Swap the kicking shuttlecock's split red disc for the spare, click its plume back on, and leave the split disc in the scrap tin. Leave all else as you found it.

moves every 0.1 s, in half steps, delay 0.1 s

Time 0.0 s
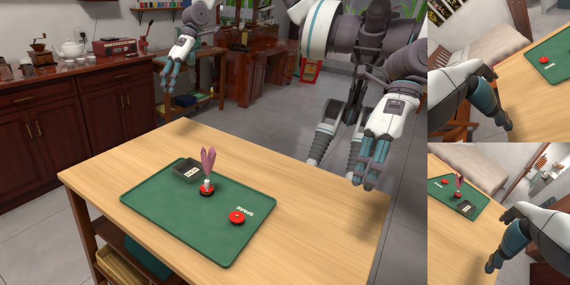C530 R474581493501600500445500416119t521486652i530630654m506630655e537447579 L591588376500600500555500584119t522514652i530370654m506370654e714573377

hold
Ri499500500m500498500
Ri497500500m500476498
Ri494500500m501446482
Ri493500499m502433454
Rm502451448
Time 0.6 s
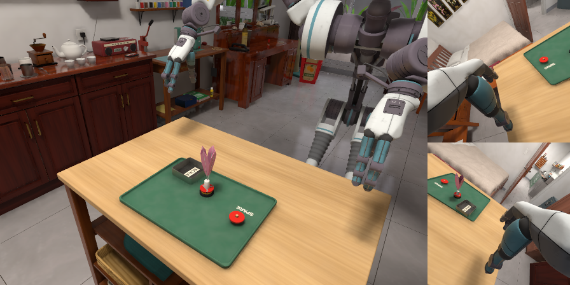C530 R474581493501600500445500416102t521486652i526629653m506590645e537447579 L591588376500600500555500584119t522514652i530370654m506370654e714573377

Rm502478462
hold
Rm501498492
Rm500500494
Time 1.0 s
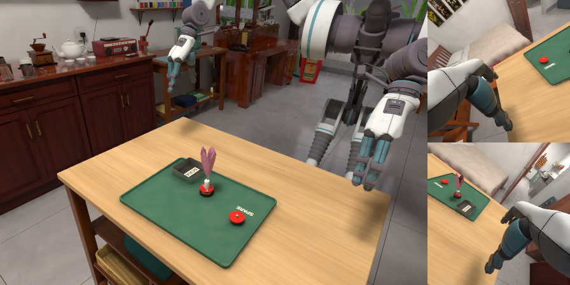C530 R474581493501600500445500416083t521486652i522625654m508554598e537447579 L591588376500600500555500584119t522514652i530370654m506370654e714573377

Li499500500m500502500
Li497500500m500524498
Li495500500m500553482
Li493500499m502567454
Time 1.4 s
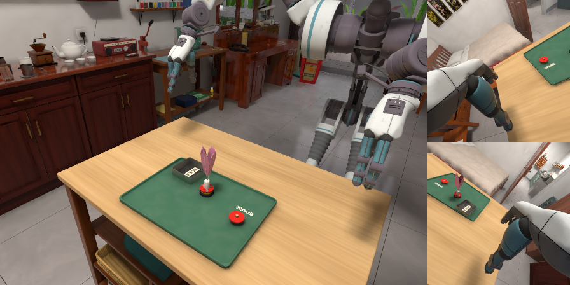C530 R474581493501600500445500416083t521486652i522625654m508555593e537447579 L591588376500600500555500584116t522514652i528370653m506384654e714573377

Lm503549448
Lm502522462
hold
Lm500502492
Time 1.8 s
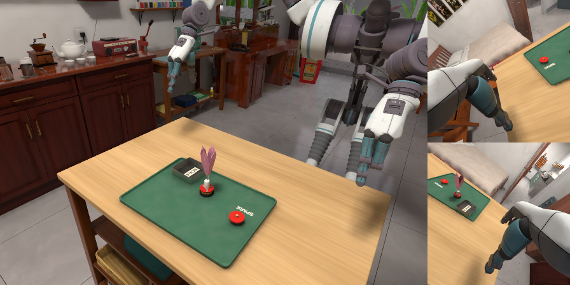C530 R474581493501600500445500416083t521486652i522625654m508555593e537447579 L591588376500600500555500584084t522514652i522374654m508445600e714573377

Lm500501494
Le505486496
Le511462491
Le517446487
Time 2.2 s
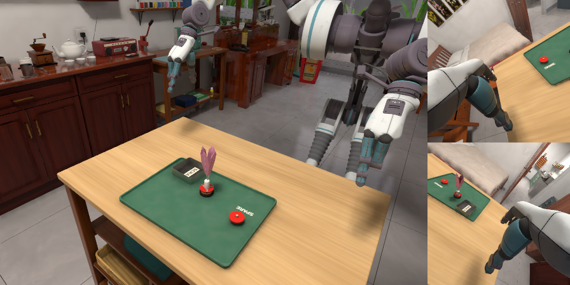C530 R474581493501600500445500416083t521486652i522625654m508555593e537447579 L591588376500600500555500584083t522514652i522374654m508446593e714572377

Le517442487
Le515442489
Le514442491
Le513444492
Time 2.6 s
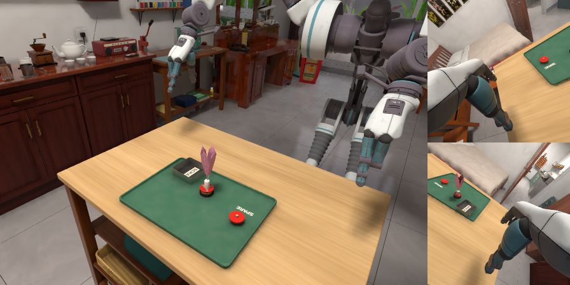C530 R474581493501600500445500416083t521486652i522625654m508555593e537447579 L591588376500600500555500584083t522514652i522374654m508446593e717561374

Le512444494
Le509444494
Le508444496
Le507448498
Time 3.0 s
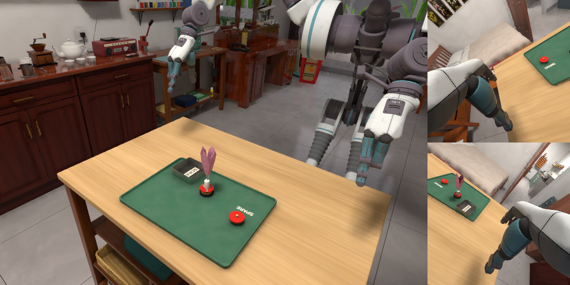C530 R474581493501600500445500416083t521486652i522625654m508555593e537447579 L591588376500600500555501584083t522514652i522374654m508446593e719549373

Le506456499
hold
hold
hold
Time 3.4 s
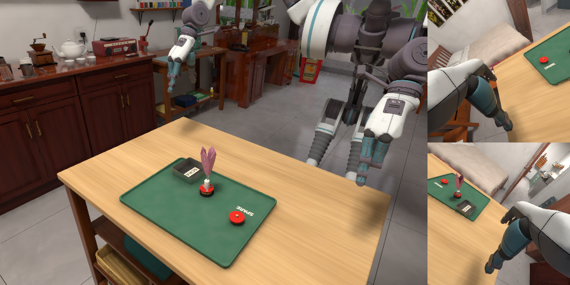C530 R474581493501600500445500416083t521486652i522625654m508555593e537446579 L591588376500600500555500584083t522514652i522374654m508446593e720540372

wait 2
R498498499
R496498495497500500500
R494496491494502501500
R489492487492504501500
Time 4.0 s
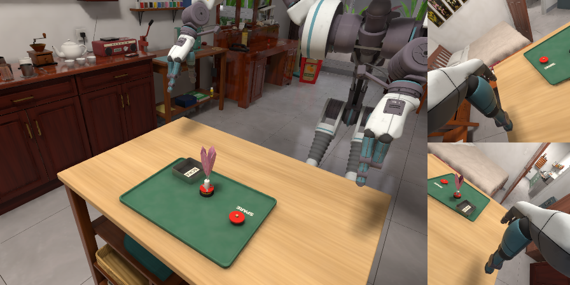C530 R474580493501600499445499416083t521486652i522625654m508555593e537447579 L591588376500600500555500584083t522514652i522374654m508446593e720541372

R485488484489504502500
R483486480486504502500
R478484476483504503500
R474480474482506504500
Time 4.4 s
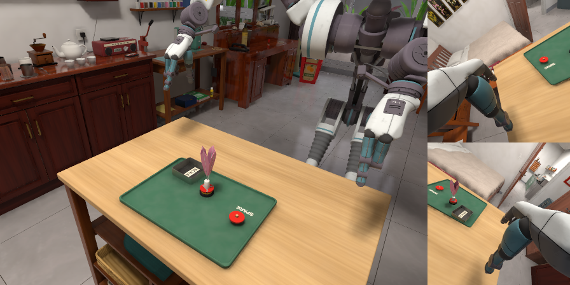C530 R471578489500600491443493418083t521486652i522625654m508555593e535450583 L591588376500600500555500584083t522514652i522374654m508446593e720541372

R471478472479508505500
R467474471478510503500
R461472472475512504500e479544542
R458470472475514504500e480550545
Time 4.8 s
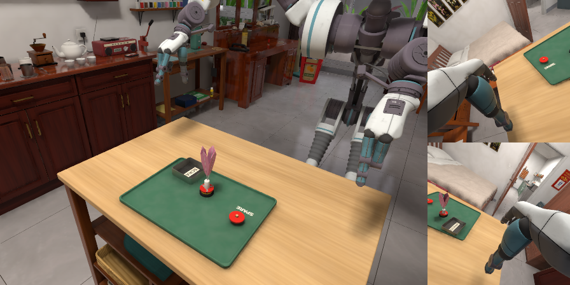C530 R465574483496597478439480423083t521486652i522625654m508555593e531456590 L591588376500600500555500584083t522514652i522374654m508446593e720541372

R456470475475516504500e477554545
R454468479476518502500e474558546
R451466479476518502500e474564546
R449470482476520500500e473570544
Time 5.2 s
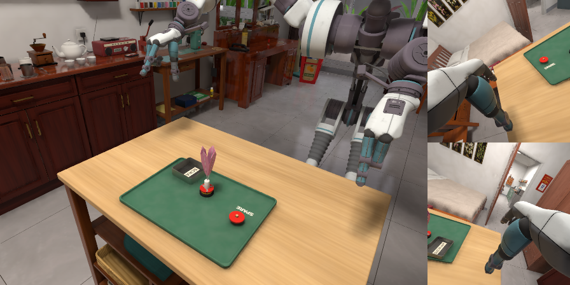C530 R456567477491592462432466435083t521486652i522625654m508555593e527466598 L591588376500600500555500584083t522514652i522374654m508446593e720541372

R448474487477522498500e472576542
R448476489478522496500e471580540
R451484492480522493500e470586535
R452488495481524491500e471590533
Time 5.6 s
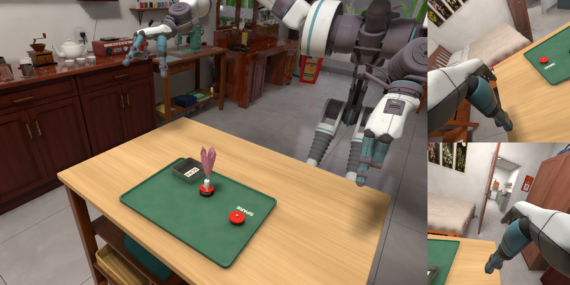C530 R445561473486585449422459452083t521486652i522625654m508555593e521480606 L591588376500600500555500584083t522514652i522374654m508446593e720541372

R454498496484524488500e470594525
R454502496488522486500e469598519
R453510500490520483500e471600516
R455520504493518482500e471602509
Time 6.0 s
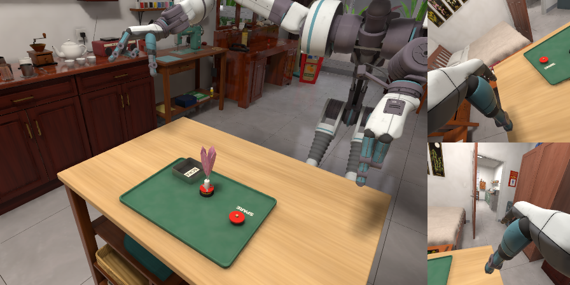C530 R435559471485580442412462470083t521486652i522625654m508555593e515498611 L591588376500600500555500584083t522514652i522374654m508446593e720541372

R456530505499514482500e471602499
R456538505503512480500e473600493
R461548506505508476500e473598483
R468556504508504476500e475594477
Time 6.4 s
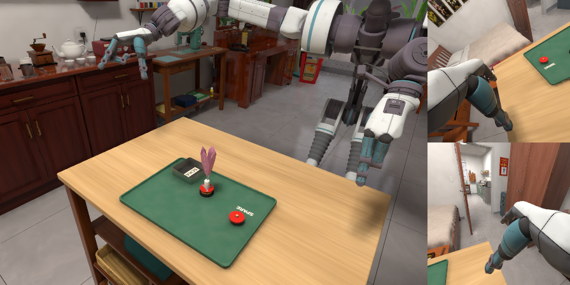C530 R426565472490581442405475481083t521486652i522625654m508555593e509519611 L591588376500600500555500584083t522514652i522374654m508446593e720541372

R476562500510498475500
R486566495512492474500
R498564486510486473500e481584461
R511562478507482473500e481578454
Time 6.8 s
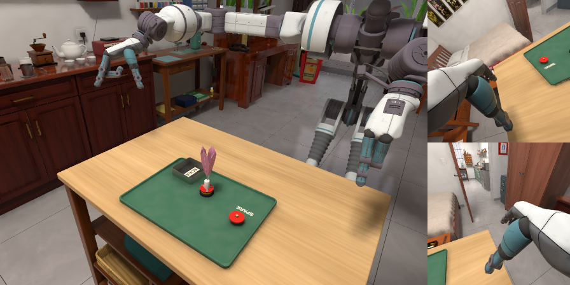C530 R421577472506585448403494478083t521486652i522625654m508555593e504539606 L591588376500600500555500584083t522514652i522374654m508446593e720541372

R522554469504476474500
R532552464503472472500
R539540457499468474500
R544532453495464476500
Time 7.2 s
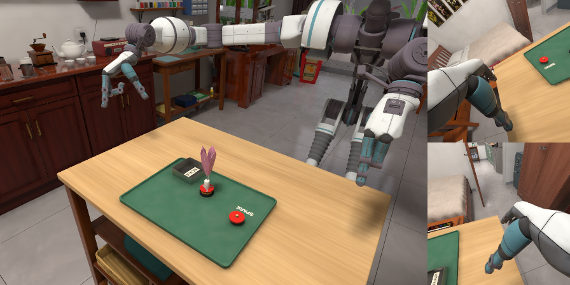C530 R427589467531583454408514462083t521486652i522625654m508555593e501555595 L591588376500600500555500584083t522514652i522374654m508446593e720541372

R550524452491462479500
R551516451488462479500e492548437
R552508449486462482500e493542438
R553500452482462484500e493542435
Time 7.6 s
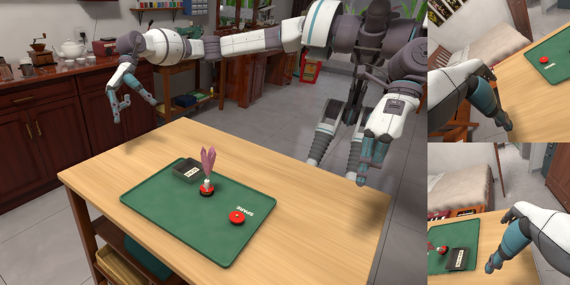C530 R438594457555574461425524439083t521486652i522625654m508555593e499567583 L591588376500600500555500584083t522514652i522374654m508446593e720541372

R550496455481462486500e496538438
R546490457479464487500e496530440
R544488460480468490500e498526444
R543488465480470490500e501524448
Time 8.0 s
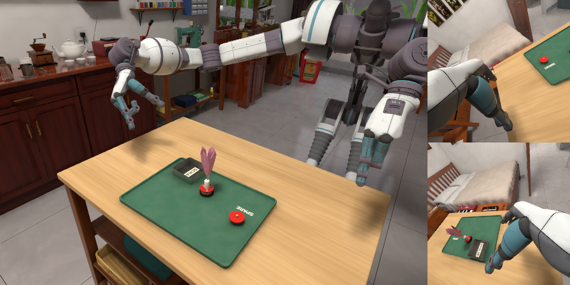C530 R449592448571563470447521418083t521486652i522625654m508555593e498575570 L591588376500600500555500584083t522514652i522374654m508446593e720541372

R538484468481472491500
R533486472480476493500
R528486476482480494500
R524488480484482495500e501510468
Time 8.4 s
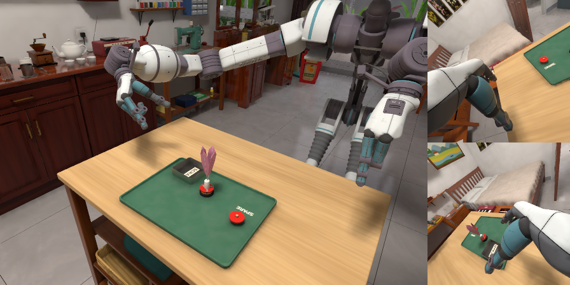C530 R457589441580555476465511407083t521486652i522625654m508555593e498579560 L591588376500600500555500584083t522514652i522374654m508446593e720541372

R519488484488486496500
R514490488490490497500
R511494491492492497500
R506496495496494499500
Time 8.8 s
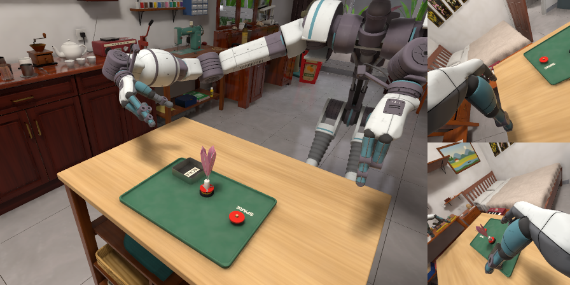C530 R462586438584551480475502403083t521486652i522625654m508555593e499581554 L591588376500600500555500584083t522514652i522374654m508446593e720541372

hold
hold
hold
R501504498t500502501i499497501 L492502507502498504500t500498501i499503501
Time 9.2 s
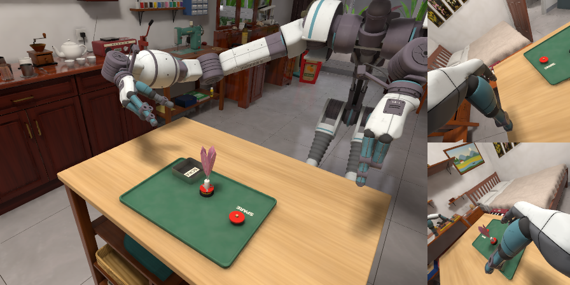C530 R463586437584550481478500402083t521486652i522625654m508555593e499582553 L591588376500600500555500584083t522514652i522374654m508446593e720541372

R504508495t500506501i499493500 L481504516503494510500t500494501i500507500
R507514490t500509501i500491500 L463510530504490515500t500491501i500509500
R509518484t500511501i500490500 L448516544505488524500t500489501i500510500e465526497
R511526478t500511501i500491500 L435520554506484529500t500489501i500509500e455536497
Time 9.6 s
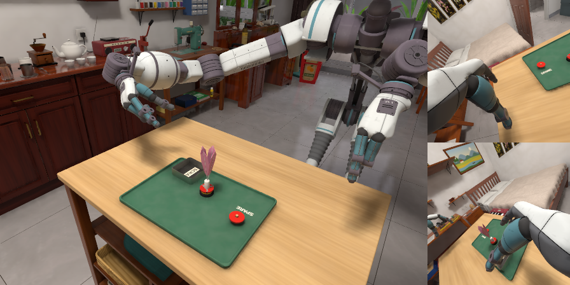C530 R464588436584550481478500402073t521492653i521616655m508555593e499582552 L586589380492600502550503586073t522508653i522384655m508446593e718543372

R513532475i500490500 L430522558506482532500i500510500e447546498
R516538472t500504499i500490500 L428522561508482533500t500496499i500511500e440552501
R518542469t500506499i500490500 L428524561508482533500t500494499i500511500e438558504
R519542464t500509500i500496500 L426524560508482533500t500491500i500504500e435562507
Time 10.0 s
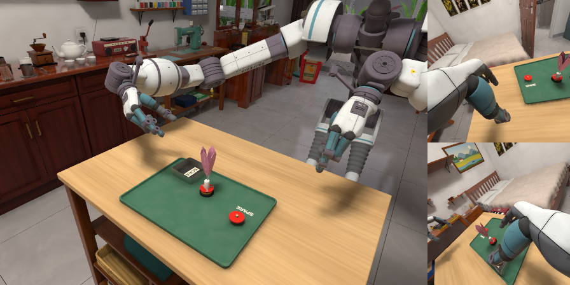C530 R467595431584550481478500402056t522503654i521604655m508555593e500586549 L570593393469595505538508592056t522497654i522396655m508446593e707552372

R520544465t500510500i500496500 L429528557508482533500t500490500i500504500e432566512
R522544464t500510500i500496500 L429532550506482532500t500490500i500503500e433572518
R522544464t500510500 L428536541506482532500t500498500i500504500e436576523
R519542464t500509499i501488498m500500499 L426542533508482533500t501483498i502520497m500500497e440580528
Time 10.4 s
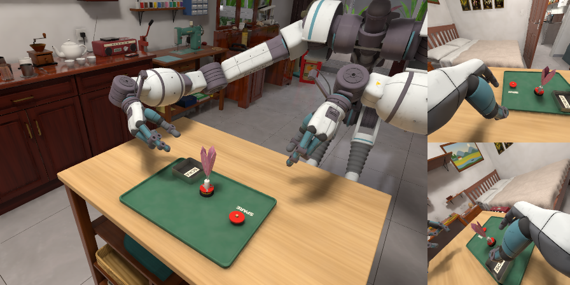C530 R471603423585550481478500402041t522514654i521598655m508555593e502590545 L554598404448585504523510597042t522486654i522402655m508446593e693565374

R519546464t500499500i500499500m500499500 L427548526507480535500t499500500i499500500m501500500e444582533
R519544464t500499500m500500501 L427554516507480535500t499498500i499496500m500500501e450584538
R520542465t499500500m500500501 L425558507507482535500t499501500i498492501e454584543
R518540469t500502500 L426566500508482533500t500500499i500497500e457586548
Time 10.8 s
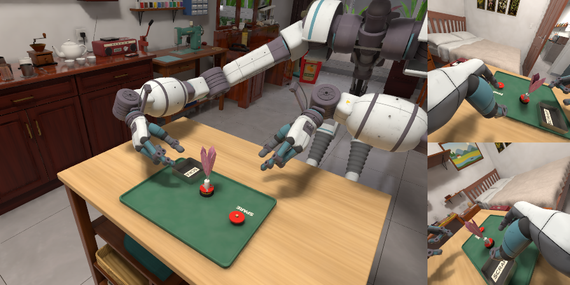C530 R475612416585550481478500402037t522517653i522596655m508554593e505594539 L538608409429570500508507599036t521482653i521405655m509446592e681582380

R516534472 L426566496506482532500t501500500e457582553
R511526478 L430562494505482531500t500501500i500499500e457574553
R509522484 L439558492504484528500e461566551
R508514489 L455544494503488522500e473556544
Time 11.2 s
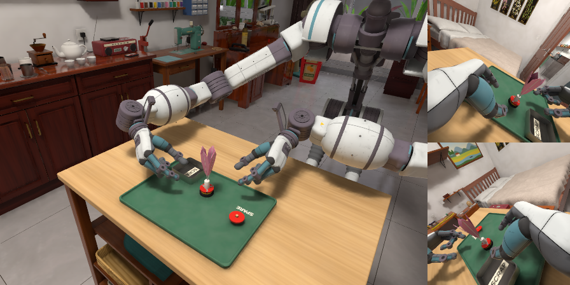C530 R478619410584550481478500402035t521519653i522596655m508554593e507597535 L522620408415553494494502600036t521481653i522403655m508446593e672598390

R505508494 L472528494502492514500e486544537
R502504497 L488512496e493528522
L497504498500498503500e499512509
hold
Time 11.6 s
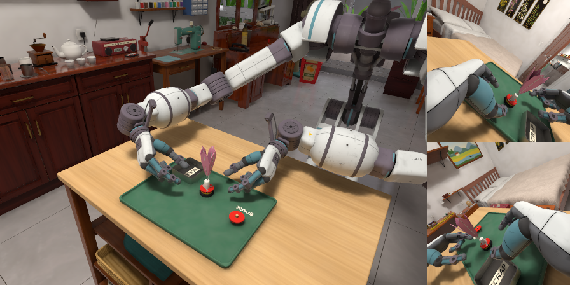C530 R479621409584550481478500402035t521519653i522596655m508554593e508598533 L517625407412546491490500599036t521481653i521403655m508446593e668607398

hold
R504502498t500502500i500498500 L490504497e493508510
R512504497t500505500i500494500 L478508496e486518519
R520508493t500509500i501491500 L461514496e475526531
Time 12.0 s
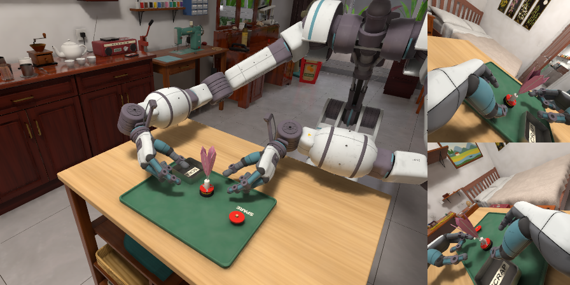C530 R480621409584550481478500402034t521520653i522596655m508554593e508598533 L515625407411545491489500599036t521481653i521403655m508446593e668608399

R526510492t500511500i501489500 L450518493e465520531
R533512489t500505500i501494500 L444518492e457508525
R533512489t500503500i500495500 L449520492e456500520
R533512489t500500499 L459520495
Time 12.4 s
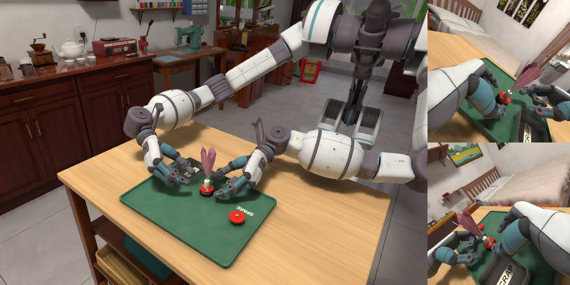C530 R485623407584550481478500402020t522530653i523585655m508554593e509600535 L505628405411545491490500599036t521481653i521403655m508446593e661611404

R530510490t500507498i501491498m500500498 L474518498
R526508492t500501500i500499500m500500499 L490518497
R518504493i500499499 L496516499
Rt500506499i501494499m500500498 L500510500
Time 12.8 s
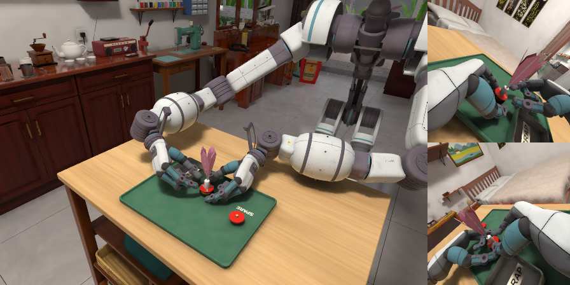C530 R491625405584550481478500402014t522533653i523580654m508554592e510603536 L500632405411545491489500599036t522481653i522403655m508446593e656612407

Rt500501500i500502500m500500501
Li499499500
Ri499506501
Lt498500500
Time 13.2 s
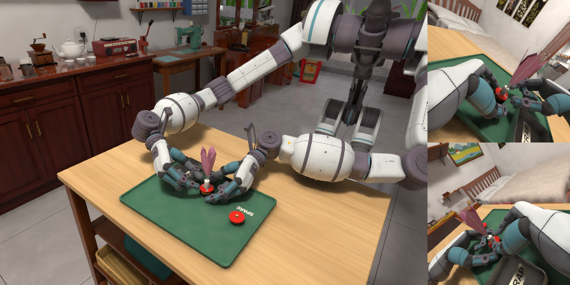C530 R492625405584550481478500402014t521534653i523582654m508554593e511603536 L500632405411545491489500599036t523481653i522403655m508446593e656612408

hold
R501502498 L498504499t498497500i499503500
R504502498t500504500i500497500m500500499 L498500499t499495500i500505500
R510502497t500501500i500499500m500500501 L498498499
R515500496t500502500i500499500m499500500 Lt499496500i500505500
R521500495t500499500m500500501 Lt499496500i500505500
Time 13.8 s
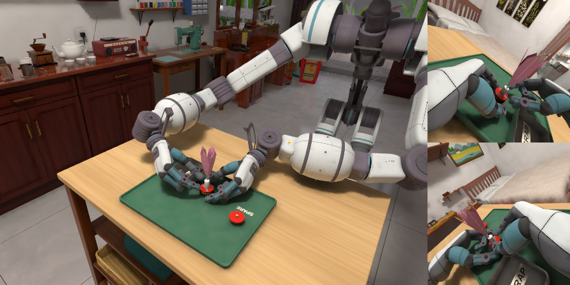C530 R493625404584550481478500402012t522535653i523581655m509554592e511604537 L500632405411545491489500599032t522478653i522406655m508446593e656612407

R521500495e499500509 L500500500i500505500
R518502496 L500502500t499496500i500505500
R512500497 L500508500t499496500i500505500e498498499
R508500499 L500510500t499495500i500506500e498498499
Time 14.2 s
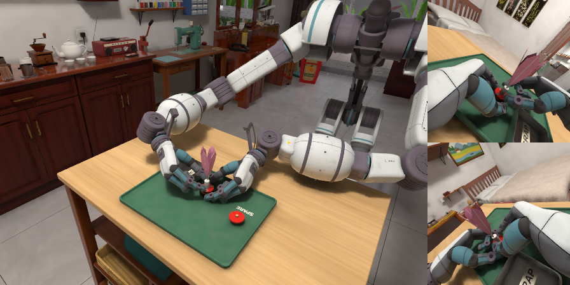C530 R497626403584550481478500402013t521534653i523582655m509554593e511604538 L500632405411545491489500599026t522475653i522412655m508446593e656612408

Lt499495500i500501500
Lt499494500
Lt498496499i500505499
Lt499493498i501510498m500500497
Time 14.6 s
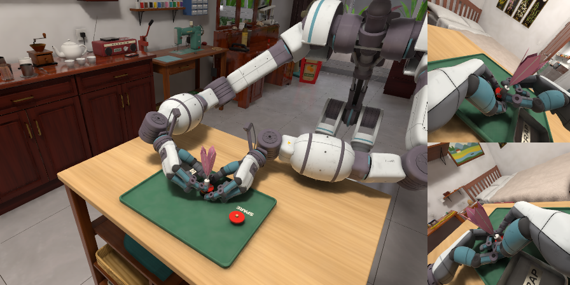C530 R498625403584550481478500402013t521534653i523582655m509554593e511604539 L500632405411545491489500599023t523473654i523412655m508446593e656612407

Lt499490497i502514497m500501496
Lt499489497
R498500499 Lt498488498m500500496
Li501511498m501500496
R498502499 Lt498489498m501500496
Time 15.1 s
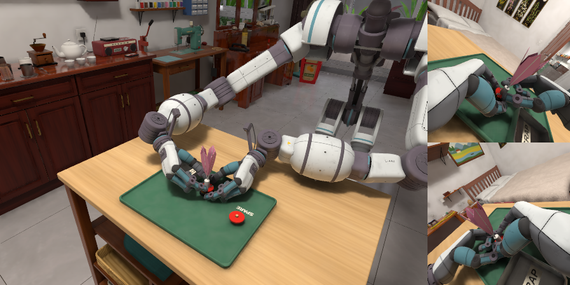C530 R498625403584550481478500402013t521534653i523582655m509554593e511604538 L500632405411545491489500599022t524473653i523415655m508447589e656612407

Lm500500496
hold
Rt500501500i500499500 Lt499484497i502516496m500500497
R500500500t500504500i500496500 L498510499t500469491i504530490m500499498
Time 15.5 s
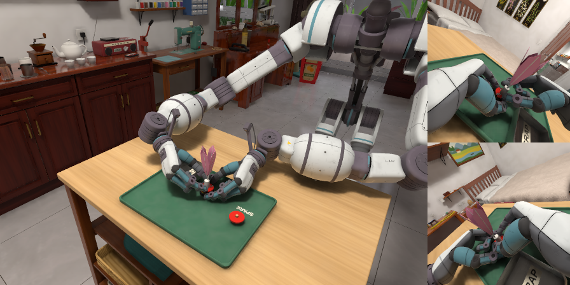C530 R498626403584550481478500402013t521534653i523582655m509554593e511604538 L500632405411545491489500599022t524473653i523415655m509446583e656612407

R499498502 L498514499t503454482i508544480
Rt500504500i501496500 Lt503451480i508546478m500499498
Rt500503500i501496500 Li509547478m500499498
Rt500503500i501496500 L500514500t503452481m500499498
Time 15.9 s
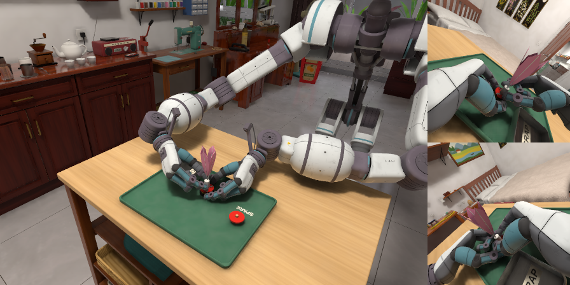C530 R498625404584550481478500402007t522538653i523578655m509554593e511604539 L500632405411545490489500599020t524471653i523416655m509445581e656612407

Rt500503500i500496500 Lt503453481
Rt500503500i500496500
Rt500506498i500493498m500500499
Rt502524491i504476490m500500496
Rt505540481i508461479
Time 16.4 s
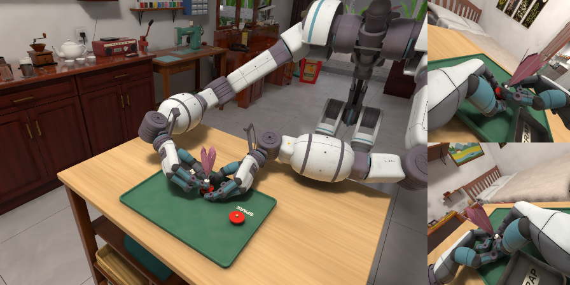C530 R498625404584550481478500402003t522541653i524574655m509554593e511604539 L500632405411545490489500599020t524471653i523416655m509444579e656612407

R500500500t506544477i509457475m500500496
R500494500t506544477m500500496 L498516499
R498488499t506543478i509457475m500500496 L498520499
R498480499m500500496
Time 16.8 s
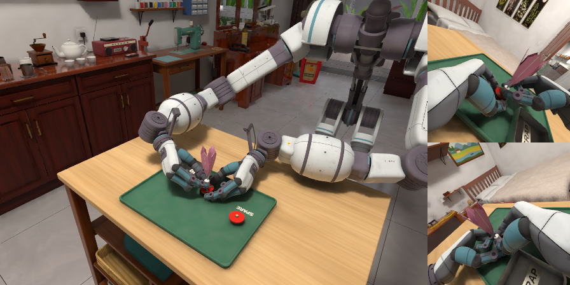C530 R498625404584550481478500403000t521544652i524572654m509554588e511604539 L500632405411544490489500599020t524471653i523416655m509444579e656612407

R498472499m500500496
R498476499
R498478496t509543478m500500496
R497478498
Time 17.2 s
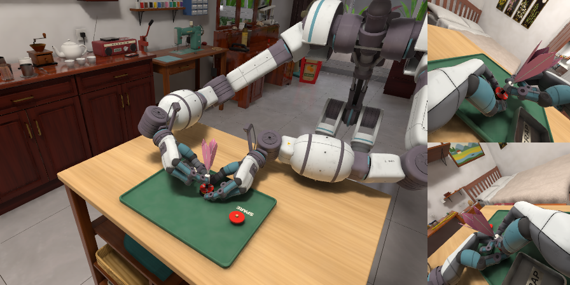C530 R498620404584550481478500402000t519544652i525572654m509555583e510603539 L500633405411544490489501599020t524471653i523416655m509444579e656613408

R498482499m500500497
R498492499m500501498
hold
hold
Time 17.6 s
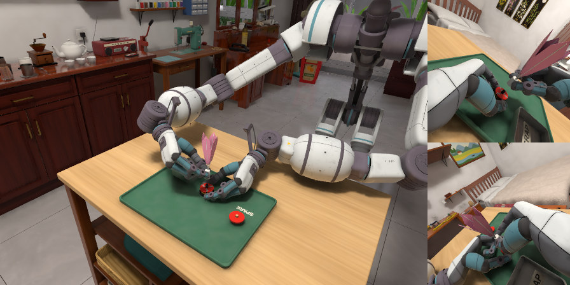C530 R498616404584550481478500402000t518544652i525572654m509555580e509602540 L500633405411544490489501599020t524471653i523416655m509444579e656613408

hold
hold
R497504498t512543478
hold
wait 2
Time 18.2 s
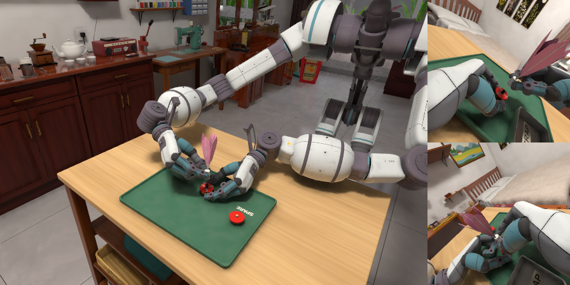C530 R498616404584550481478500402000t519544652i525572654m509556579e509602539 L500633405411544490489501599020t524471653i523416655m509444579e656613408

R497500498499498502500t510538482i507462480m500500499
R495498494496496505500t509532486i506468484
R493498490495490511500t508526490i504474489
R489500487490484517500t508522492i503478491
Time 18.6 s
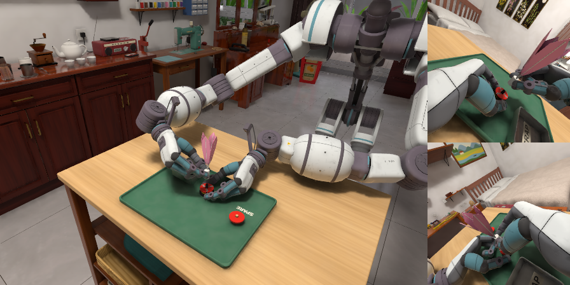C530 R497616403583552482480498402000t520544652i525572654m509556578e509601539 L500633405411544490489501599020t524471653i523416655m509444579e656613408

R486502485486480522500t507520493i502480492
R485506484485478524500t507518494i500481492
R485504484486478527500t505518495i503483494
R486504485486478527500t503517495i502484494
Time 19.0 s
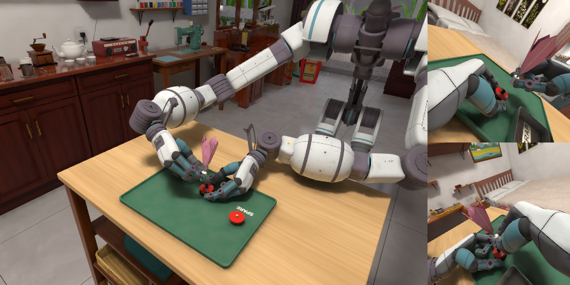C530 R495616401576563487495486401001t524542653i524572654m509556578e509599531 L500633405411544490489501599020t524471653i523416655m509444579e656613408

R486504485486476527500t502517495i502485495
R487506483487476525500t502516495
R486506485487478525500i502486495
R486506485484478525500
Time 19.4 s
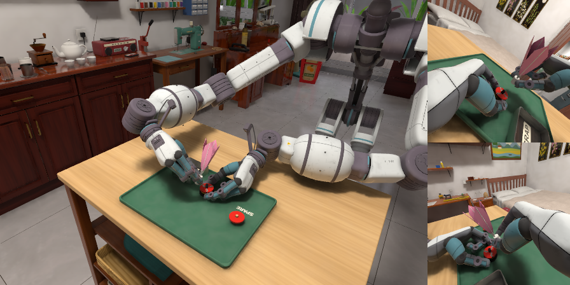C530 R492617398565576492515476404001t524542653i524572655m509556578e509596522 L500633405411544490489501599020t524471653i523416655m509444579e656613408

R486504485484478525500t502515495
R486506485486478527500
R486504485486476527500
R486506485487476525500e500476473
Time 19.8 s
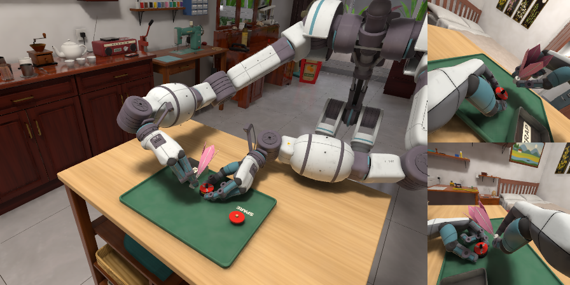C530 R489618395551586491535470411001t524542653i524572654m509556578e509592515 L500633405411544490489501599020t524471653i523416655m509444579e656613408

R486506485487478525500e497476478
R487508488486478527500
R488506486484478525500
R488506486484478525500
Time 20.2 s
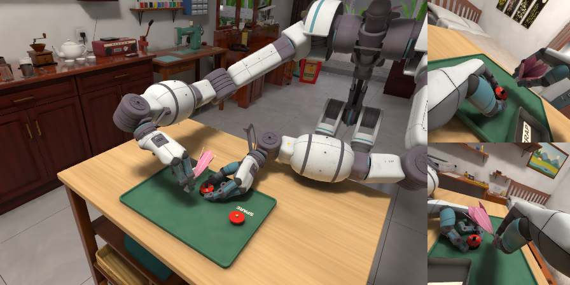C530 R486619392536593489555469422001t524542653i524572654m509556578e508588510 L500633405411544490489501599020t524471653i523416655m509444579e656613408

R488506486487478525500
R488508486487476525500
R487508488486476527500t501515495
R487508488484478525500
